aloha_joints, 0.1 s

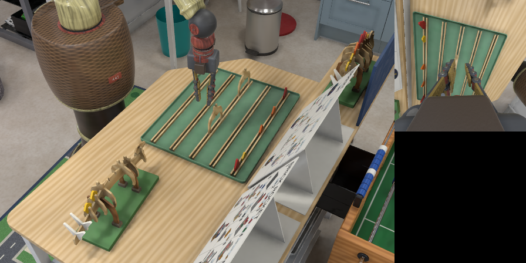R joints -7 23 32 82 0 43 66, 635 73 191, -1 0 -100, -86 -51 1, 26. Torso joints 294. Base. Camera 1472 -710 1171, -53 47 -71, 69 72 -3
[-0.121, 0.410, 0.556, 1.433, -0.001, 0.748, 1.160, 0.20, 0.294, 0.000, 0.000, 0.000]

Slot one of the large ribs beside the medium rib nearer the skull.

[-0.172, 0.434, 0.566, 1.421, -0.001, 0.716, 1.365, 0.20, 0.294, 0.000, 0.000, 0.000]
